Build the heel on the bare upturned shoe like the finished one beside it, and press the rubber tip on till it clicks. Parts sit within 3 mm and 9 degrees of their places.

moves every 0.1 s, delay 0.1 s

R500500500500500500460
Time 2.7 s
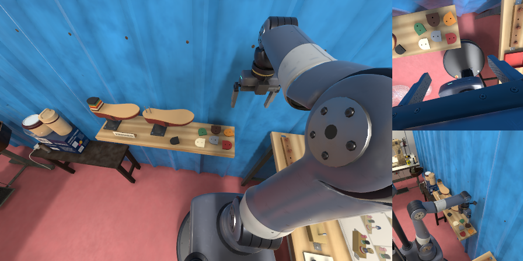C553 R544596351500600499600500499110e536524269

R499502501500500500460
R497507504501500500460
R494516509501501500467
R490525515502502500500
R486536520503502500500
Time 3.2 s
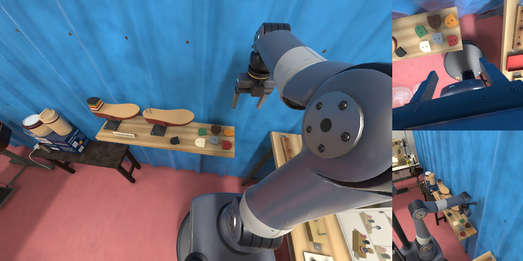C553 R541603355500600501600500498072e536524273

R483545523504502500500
R482550525505503500500
R482551526505504500500
R482552525505503500500
R482553524506503500500
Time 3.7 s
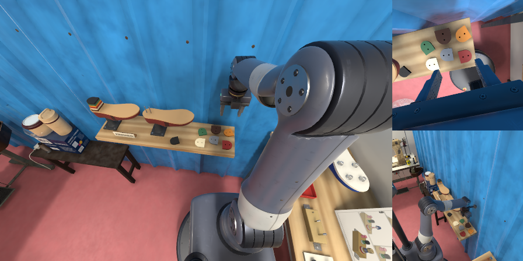C553 R532630368501600508600500492066e534528291

R485551522506503500500
R486549520505503500500
R489542517504503500500
R492534514504502500500
R495524510
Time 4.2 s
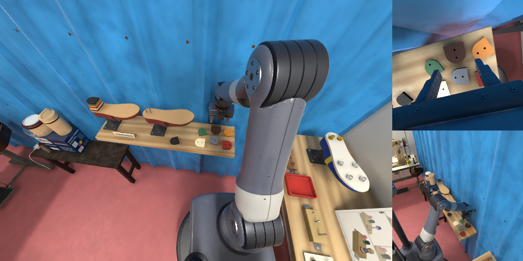C553 R525654378502599516599500487066e530536309

R497516505501501500500
R499507502
R500502500501500500500
hold
hold
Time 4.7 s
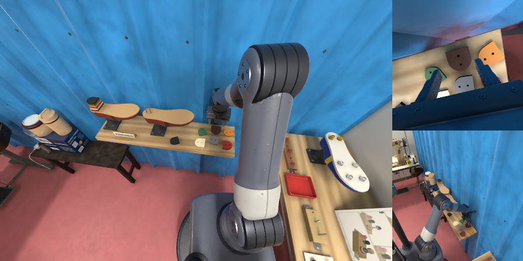C553 R524659380502598517599500486066e529538313

hold
hold
hold
R501499499
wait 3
R501503500
R502509501
R503517502
R503524503
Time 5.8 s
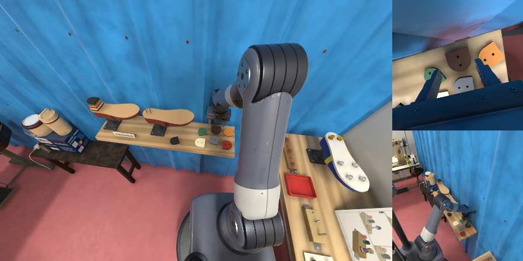C553 R524661381502598517599500486066e529540316

R502525504
R501522504
R501515502
R501509501
R501503500
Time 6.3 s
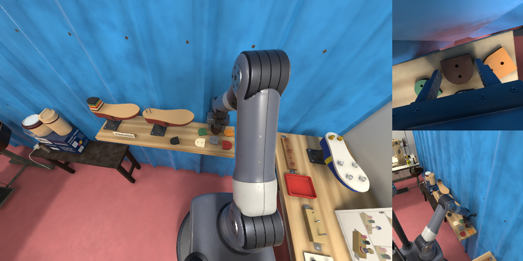C553 R525673382502598517599500486066e529546323

hold
R500500499
R500500499500501500486
hold
R500499499500500500500
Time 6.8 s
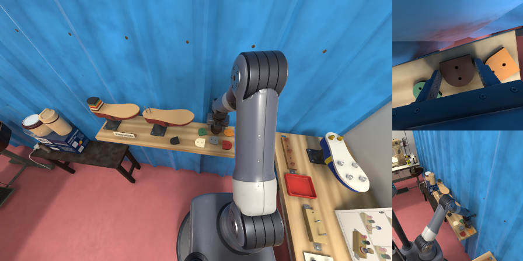C553 R525673382503598517599500485058e529546323

hold
hold
R501499500500500500493
R501499500500500500504
hold
hold
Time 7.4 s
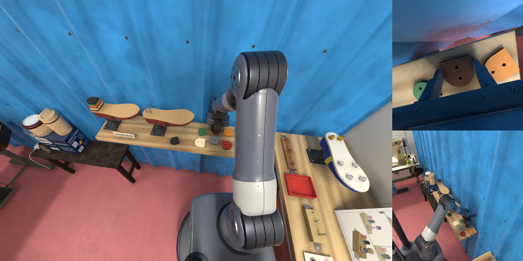C553 R525673383503598517599500486057e529547323

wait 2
R500494498500501500500
R498487498500503500500
R496475498500507500500
R493465498500511500500
R488454498500516500500
R483448498500520500500
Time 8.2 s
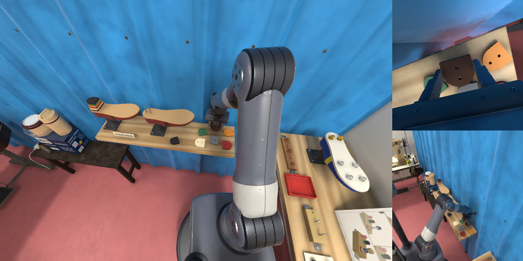C553 R522661382505598517596500473057e527539314

R476446499500523501500
R471448499500526501500
R466453499500528500500
R460456499500529500500
R455463498500529501500
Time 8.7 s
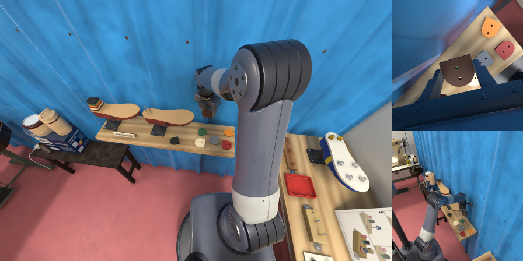C553 R507634382512598513573500432057e521534304

R450469497500529501500
R446475497500529501500
R445481496500528501500
R443486495500527501500
R442490495500526500500
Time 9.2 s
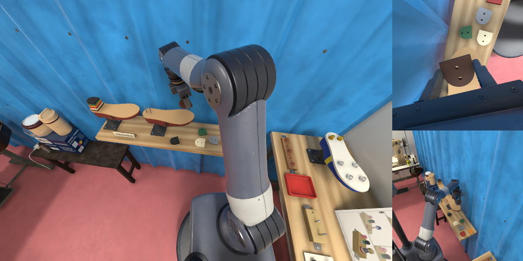C553 R478619381517598505528500404057e508540308

R445495495500523500500
R449498495500520501500
R460500495500515501500
R469501496500512501500
R479500497500508501500
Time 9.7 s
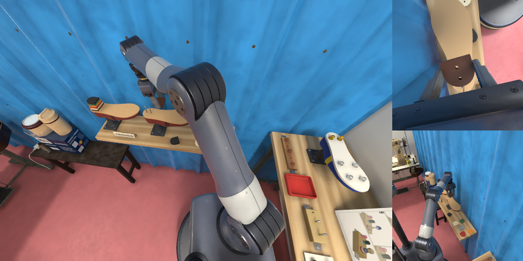C553 R452618378518598498492500400057e494551314

R488500498500504500500
R495500499500502500500
hold
hold
hold
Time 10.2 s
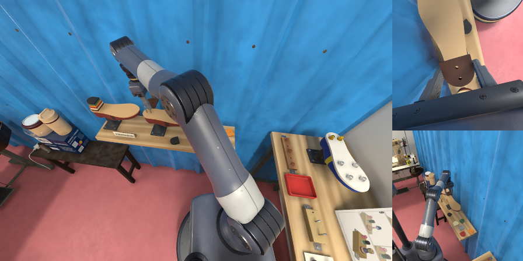C553 R446618378517598497486500401057e491554315

hold
R496500501
R491501504
R485507507
R482512508
R487514505
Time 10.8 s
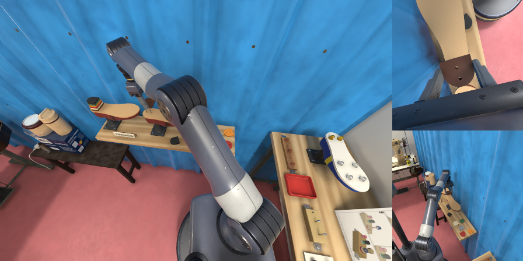C553 R440621381518598497486499401057e486562319

R495513501
R500509500501500501500
R501508499
R501511499
R501517499
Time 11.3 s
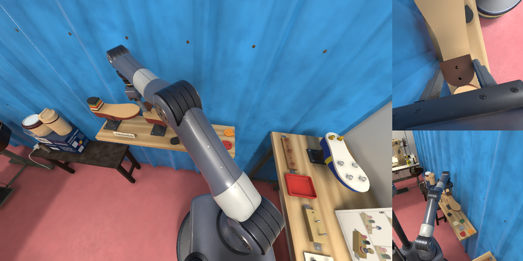C553 R439628381517599498486500401057e485564320

R501521499
R501520499
R501515499
R501509499
R501503500
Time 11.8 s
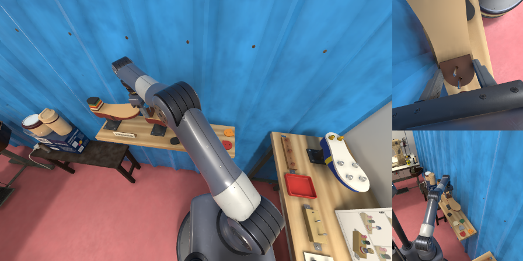C553 R439637381517599498486500401057e485565320

hold
hold
R501501499500500500512
hold
hold
R501499499
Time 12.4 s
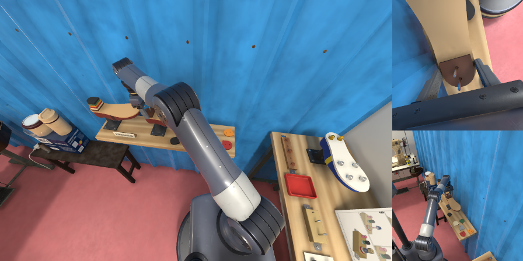C553 R439638381517598497486499401069e484565321

R503495499501498500500
R506491498501494500500
R511486493500488500500
R518480488500479500500
R524479481500471500497
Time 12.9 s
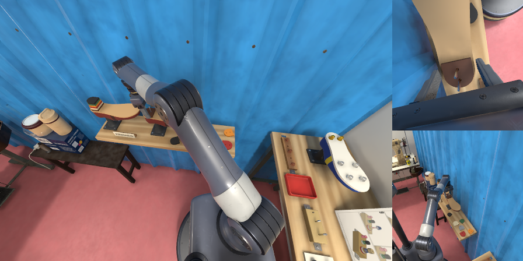C553 R442634380518598500499500400069e488557316

R527483476500467500500
R529490472500465500500
R531496471500465500500
R533502470500464499500
R536508471500465499500
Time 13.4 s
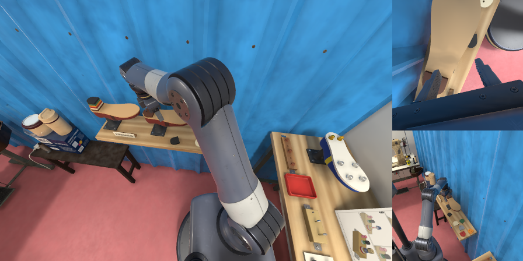C553 R457628366513599511559501419066e503537300

R540516472500465499500
R544524475500466499500
R546532481499469499500
R549538488499474500500
R547540496500481500500
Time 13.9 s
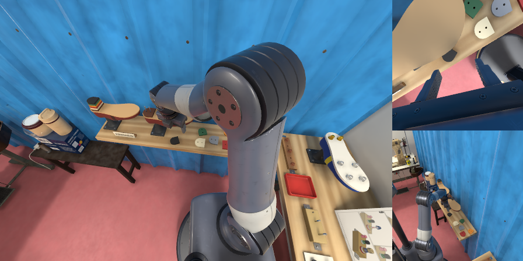C553 R479640354505598517595500469066e516530291

R544542503500487499500
R537538508500492499500
R529531509500496500500
R520523508
R513515505
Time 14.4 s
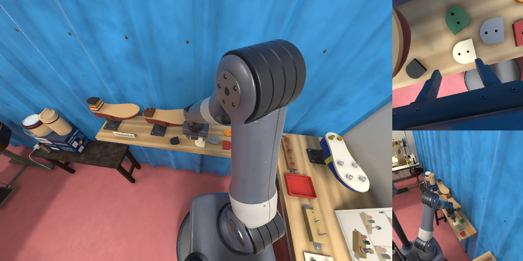C553 R499660356502598517599500486066e518534302

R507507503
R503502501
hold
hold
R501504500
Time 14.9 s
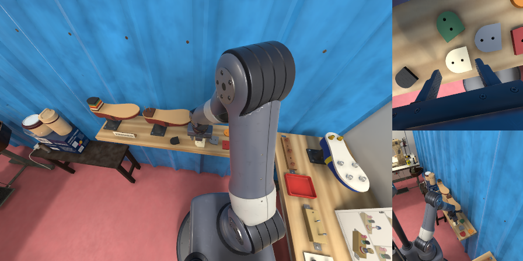C553 R501663358502598517599500486066e518535304

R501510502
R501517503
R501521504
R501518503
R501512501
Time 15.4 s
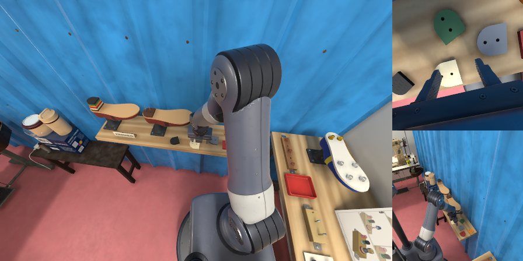C553 R501671359502598517599500486066e516540311

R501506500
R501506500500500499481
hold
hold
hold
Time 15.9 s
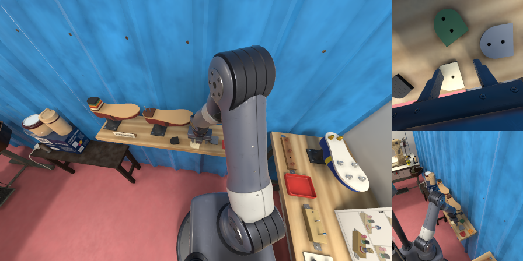C553 R501672360500598518599502486051e516540312

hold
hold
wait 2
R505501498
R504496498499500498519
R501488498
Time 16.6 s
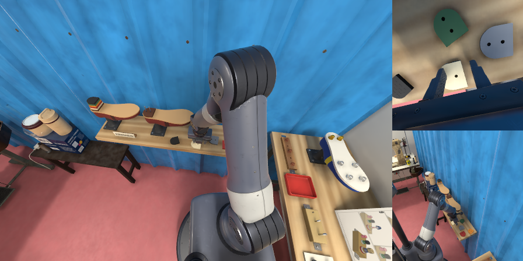C553 R501671360501598518599501486052e516539311

R497481497
R491483493
R486489491
R488494492
R492497494
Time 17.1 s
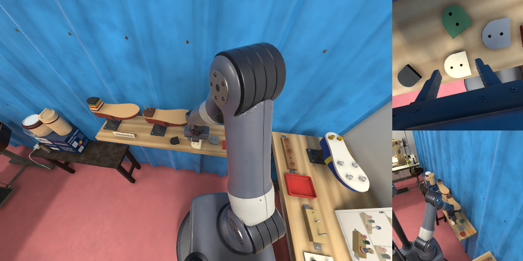C553 R496665357502598518599500486067e515536305

hold
hold
hold
R501504499
R501509500
R502515501
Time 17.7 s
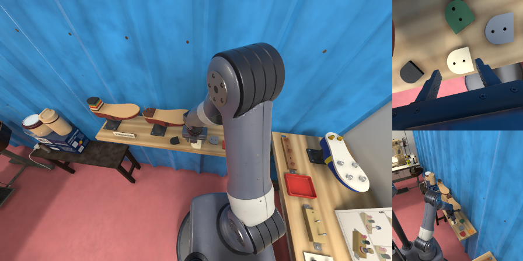C553 R495666356502598517599500486067e514537306

R502518502500501500500
R501515502
R501510501500500500500
R501504500
hold
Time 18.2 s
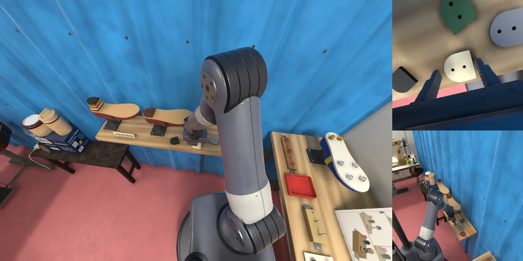C553 R496673357502598517599500486067e512540311

hold
R501500499500500500480
hold
hold
hold
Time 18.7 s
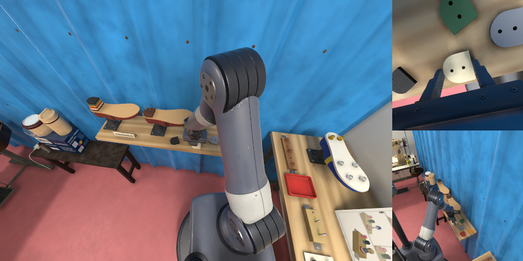C553 R496673357502598517599500486053e512541311

hold
hold
R501499500500500500493
R501499500500500500504
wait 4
R498494497
R495487494
R490475490
R484464487
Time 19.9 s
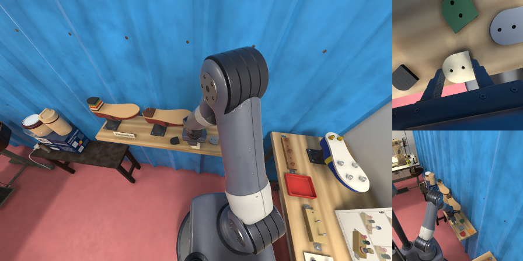C553 R494669355503598517599500486053e513537306

R476454487
R470448490
R465446496
R463449503
R460453513
